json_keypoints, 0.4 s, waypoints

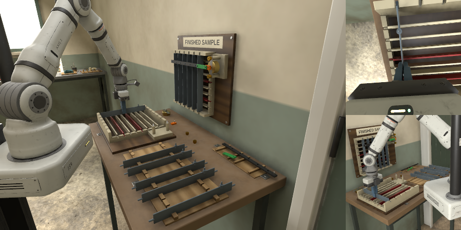R 238 489 48, 0 0 -100, 45 -89 0, 2. Base. Camera 493 -622 423, 1 94 -34, 100 -2 -3
{"arm": {"points": [238.3, 488.8, 168.4, 232.9, 498.8, 48.5, 242.8, 479.0, 48.4]}, "base": [0.0, 0.0, 0.000]}

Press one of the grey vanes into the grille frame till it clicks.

{"arm": {"points": [238.2, 488.9, 169.2, 230.2, 504.7, 49.3, 245.6, 473.2, 49.2]}, "base": [0.2, 0.0, 0.000]}
